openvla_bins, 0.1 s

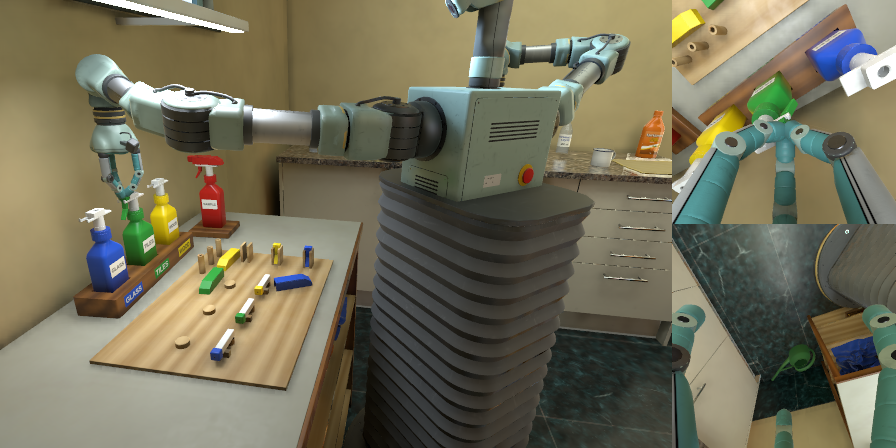R 492 -293 1291, -3 93 36, -86 16 -48, 142, tips 0 -82 147, 71 41 147, -71 41 147. L -482 -75 892, -3 93 37, -19 36 -91, 0, tips 0 7 148, 6 -2 146, -8 -3 146. Base. Camera 494, 2 -93 -36

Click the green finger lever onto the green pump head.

127 128 128 128 128 128 255 128 128 128 128 128 128 128 128 128 128 122 126 128 128 128 0 128 126 126 126 130 126 131 129 126 128 128 128
